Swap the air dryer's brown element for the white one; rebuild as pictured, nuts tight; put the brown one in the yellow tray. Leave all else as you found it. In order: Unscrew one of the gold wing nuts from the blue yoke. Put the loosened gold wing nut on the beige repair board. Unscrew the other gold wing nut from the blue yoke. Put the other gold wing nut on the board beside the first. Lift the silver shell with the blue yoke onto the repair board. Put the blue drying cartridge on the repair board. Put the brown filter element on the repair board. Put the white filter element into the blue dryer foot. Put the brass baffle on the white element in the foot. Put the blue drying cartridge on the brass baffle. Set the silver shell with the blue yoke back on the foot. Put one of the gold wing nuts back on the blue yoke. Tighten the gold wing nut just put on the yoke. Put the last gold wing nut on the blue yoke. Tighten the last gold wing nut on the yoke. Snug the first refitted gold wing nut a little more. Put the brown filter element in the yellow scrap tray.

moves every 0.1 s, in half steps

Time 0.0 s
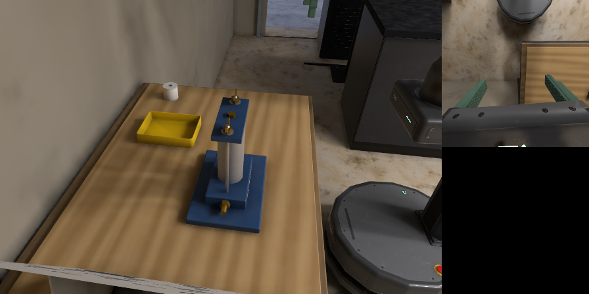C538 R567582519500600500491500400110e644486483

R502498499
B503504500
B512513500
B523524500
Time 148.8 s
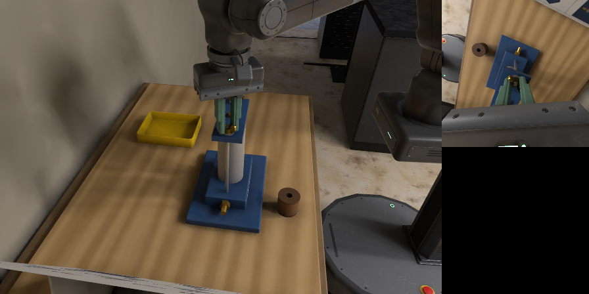C538 R501595381500600500403500476015e585514415

R501498502500534500500
R501498502501524502500
R501498502501520502500
R501498502501520502500
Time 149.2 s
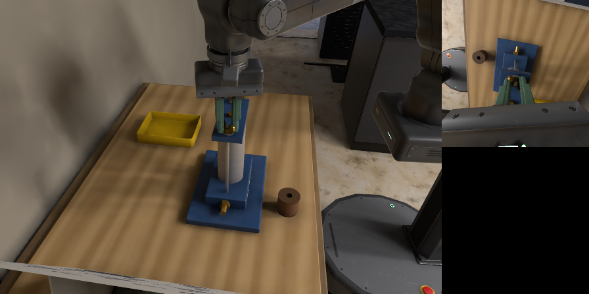C538 R501595381500600500400500494015e585514415

R501498502500520500500
R501498502500520500500
R501496502501520502500
R501496502499520503500
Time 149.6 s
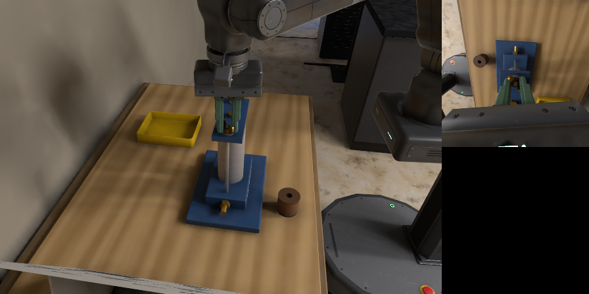C538 R501595381500600500400500505016e585514415

R501496502499520503500
R501496502500520500500
R501496502500520500500
R501496502500522500500
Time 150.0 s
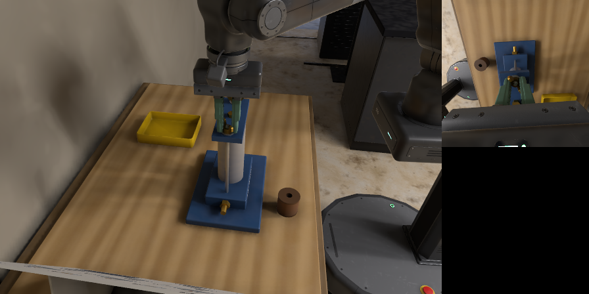C538 R501595381500600500401500515016e585514415

R503498501500498500500
hold
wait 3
R501498502500500500525
hold
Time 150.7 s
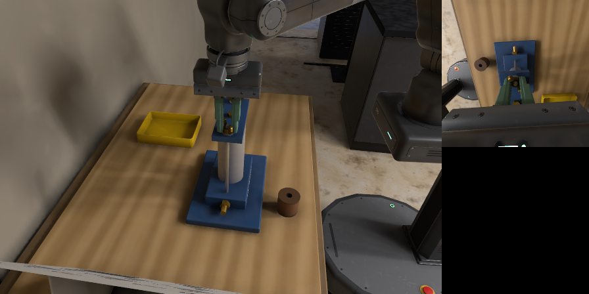C538 R501595381500600500401500515015e585514415

hold
hold
hold
R503498503
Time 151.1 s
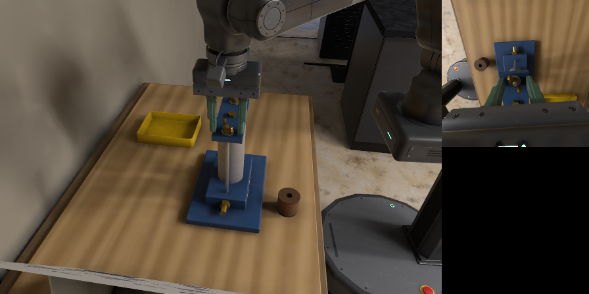C538 R501595381500600500401500515040e584514415

hold
R503486503
R503470501
R503456503
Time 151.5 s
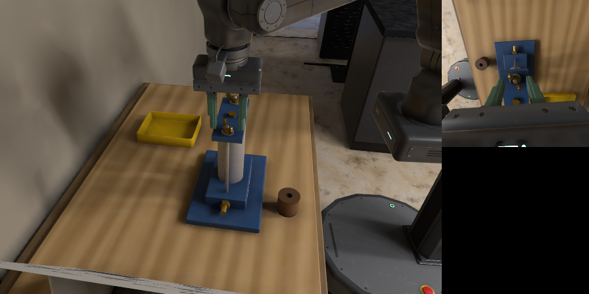C538 R501592381500600500401500515040e585513415

R504452505500494500500
R503456509500482500500
R503464516500470500500
R505472521498464501500
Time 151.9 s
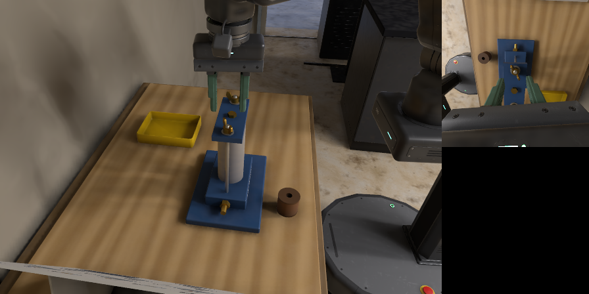C538 R501583383500600500400500502040e587511417

R506480523498462501500
R507486525500462500500
R507488527500462500500
R506492530500462500500
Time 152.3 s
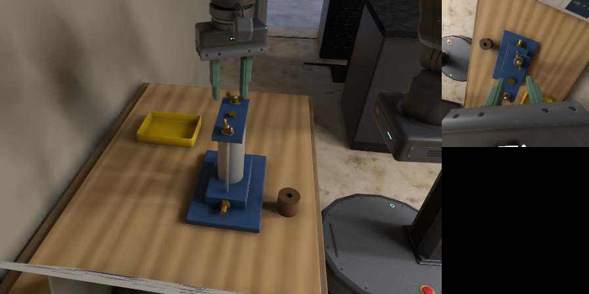C538 R502580388500600500403500474040e589508420

R506492530500464500500
R507494527500464500500
R507496527500462500500
R506500530500462500500
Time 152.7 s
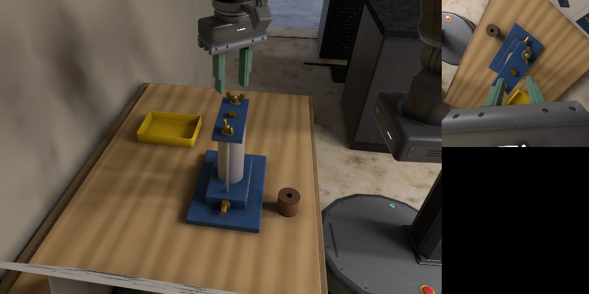C538 R504579393500600500415500448040e590506424

R506500530500462500500
R508500529500462500500
R507502527500462500500
R506504528500464500500
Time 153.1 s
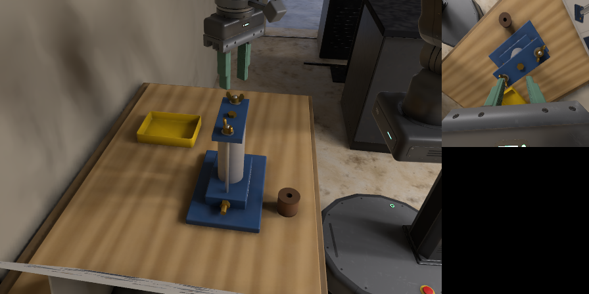C538 R505580399500600500433500425040e592504427

R506506528500464500500
R507508527500462500500
R507512525500462500500
R506516523500464500500
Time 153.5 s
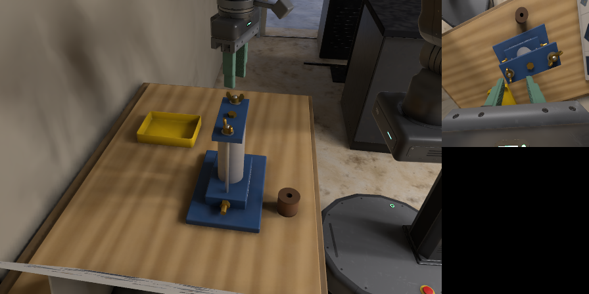C538 R506582405500600500457500410040e593502429

R505522521500464500500
R505530515500472500500
R503540509500482500500
R504542505500490500500
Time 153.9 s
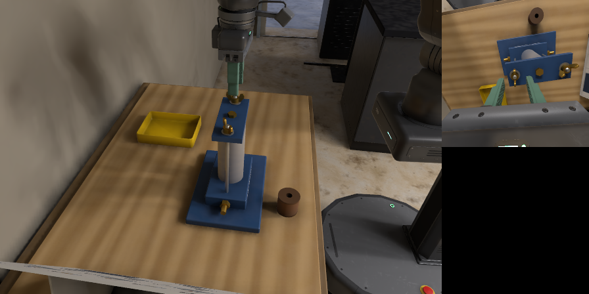C538 R506589408501600500477500403040e592502430

R503536503
R503522501
hold
hold
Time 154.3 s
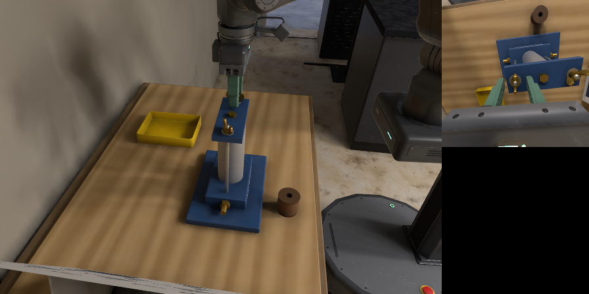C538 R506594408501600500478500402040e590503429

R503498501501500502460
hold
hold
hold
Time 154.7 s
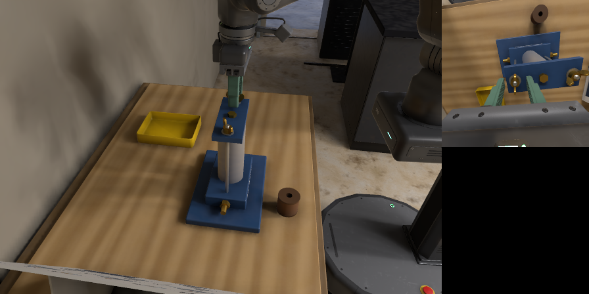C538 R506594408500600500478500402040e591503429

hold
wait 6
R500498500
hold
hold
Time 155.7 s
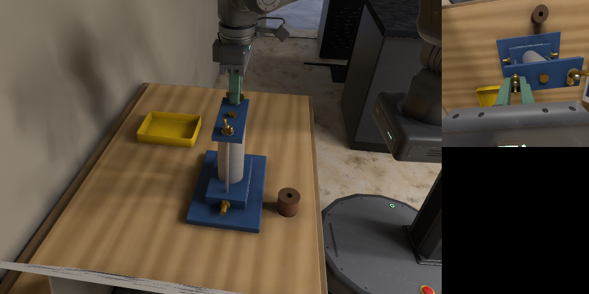C538 R506594408500600500478500402016e591503429

R500498500500524500500
R500498500500548500500
R502498499498556501500
R502498499498556501500
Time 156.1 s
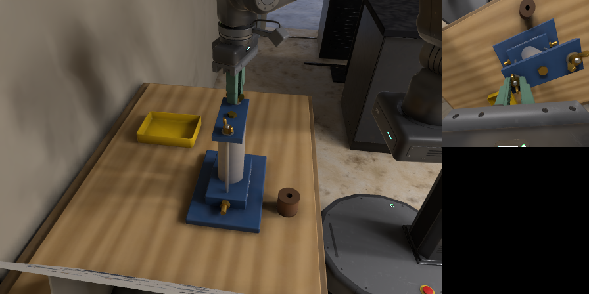C538 R506594408500600500448500414016e590504429

R502498499498552501500
R502498499500548500500
R502498499501546502500
R502498499501546502500
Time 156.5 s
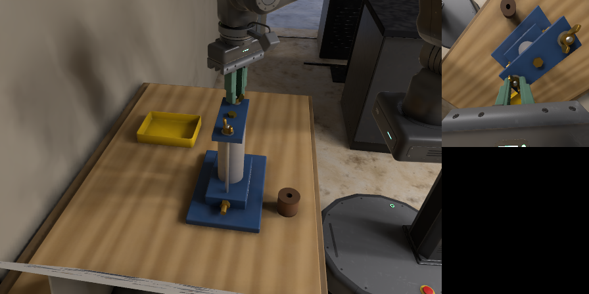C538 R506594408500600500423500437015e590504429

R502498499498546501500
R502498499498546501500
R502498499500536500500
R502498499500524500500
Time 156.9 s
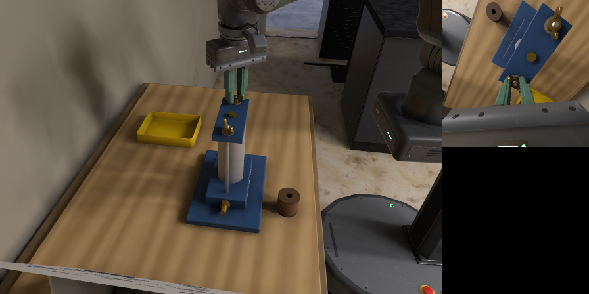C538 R506594408500600500409500458015e590503429

R502498499498520501500
R502498499498520501500
R502498499500520500500
R502498499500520500500
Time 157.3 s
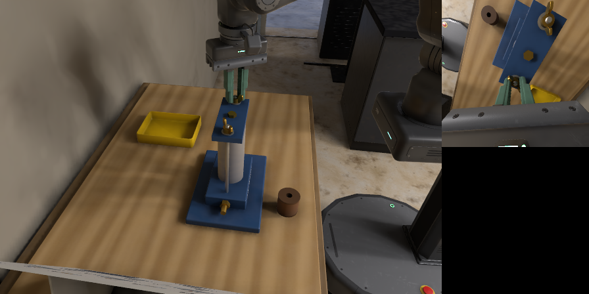C538 R506594408500600500405500468016e590503429

R502498499500520500500
R502498499500522500500
R502498499500522500500
R502498499498520501500
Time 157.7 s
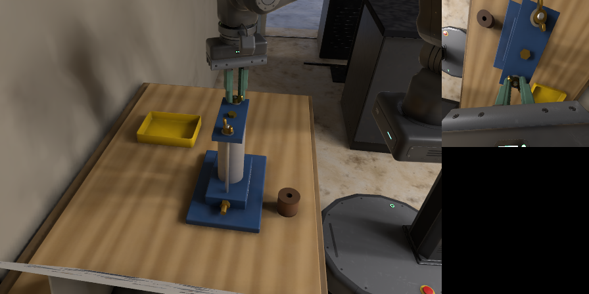C538 R506594408500600500402500479016e590504429

R502498499498520501500
R502498499500524500500
R502498499500534500500
R502498499500542500500
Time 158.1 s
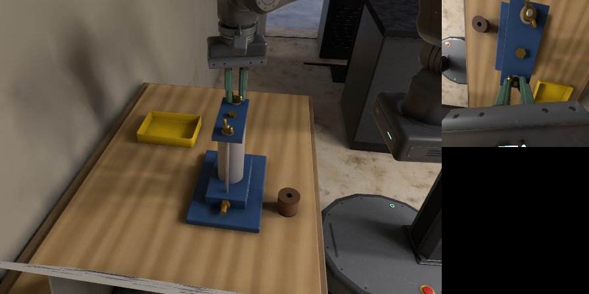C538 R506594408500600500400500495016e590503429

R502498499500538500500
R503498501500488500500
R503498501500478500500
hold
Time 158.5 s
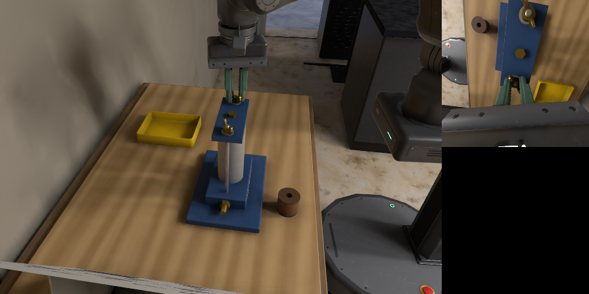C538 R506594408500600500400500493015e590503429

hold
hold
R503498501500500500525
hold
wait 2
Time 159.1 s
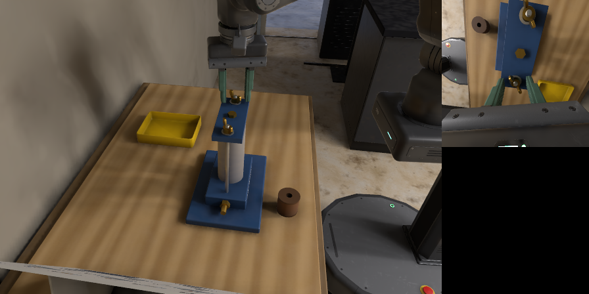C538 R506594408500600500400500493040e590503429

R501492502
R501480502
R503464501499500503524
R508452499
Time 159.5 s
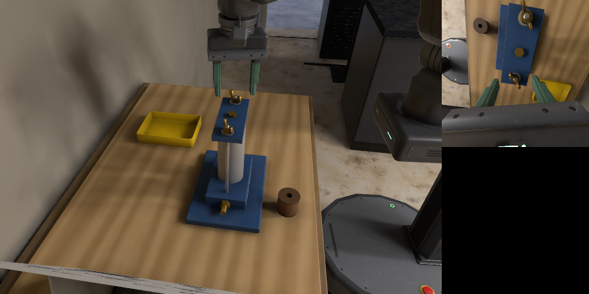C538 R506591408500600500400500493061e592503430

R521454493500500500500
R539470480500498500500
R559492464500494500500
R574516451500488500500
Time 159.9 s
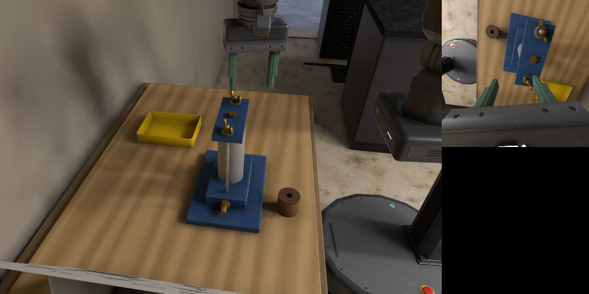C538 R516585401499600500400499490064e599498430

R576540445500486500500
R570560446499486498500
R560574449499486498500
R549582453500486500500
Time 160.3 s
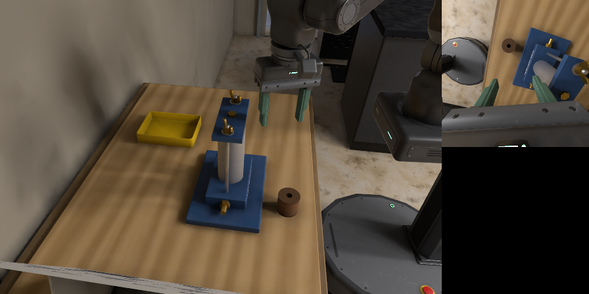C538 R529599389500600500402500479064e604497425

R538588457500486500500
R529594462498488501500
R522598467498488501500
R514596474498488501500
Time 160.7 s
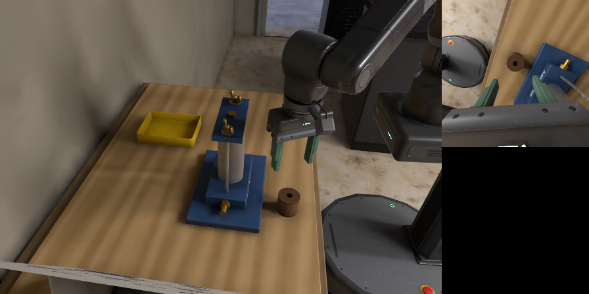C538 R535620381500600500405500470064e600503416

R508584480500490500500
R503558490
R501532497
R503512501498500501500
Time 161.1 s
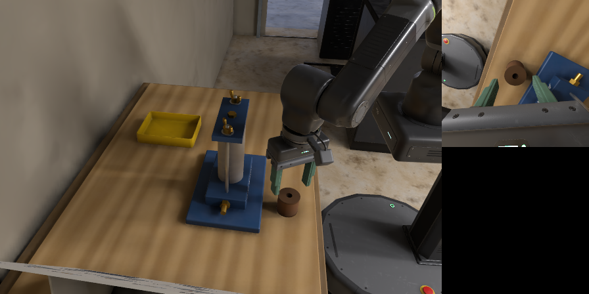C538 R535631379500600500406500467064e595509409

R503502501
hold
hold
R501510502
R501526502
